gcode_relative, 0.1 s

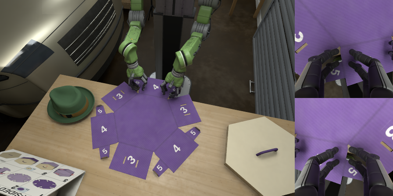R 454 -88 22, 19 21 -96, 21 -96 -18, 24, tips 19 -20 147, 18 20 147, -18 20 146, -18 -20 147. L 455 88 22, 18 -21 -96, -21 -96 18, 24, tips 18 20 147, 18 -20 147, -18 -20 147, -18 20 147. Base. Camera 1042 181 868, -52 -20 -83, -27 96 -6

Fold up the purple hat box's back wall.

T1 G91 G1 X-0.1 Y-4.0 Z14.5 A0.0 B0.1 C-1.0 S31.1
T1 M100 (thumb) -0.2 -4.8 0.1
T1 M100 (index) 0.0 4.6 0.2
T1 M100 (middle) 0.0 6.0 -0.4
T1 M100 (ring) 0.0 -4.3 0.2
T2 G91 G1 X3.9 Y0.0 Z17.5 A0.0 B0.0 C0.0 S32.5
T2 M100 (thumb) 0.0 6.1 0.0
T2 M100 (index) 0.0 -5.9 0.0
T2 M100 (middle) 0.0 -5.3 0.1
T2 M100 (ring) 0.0 4.8 0.1
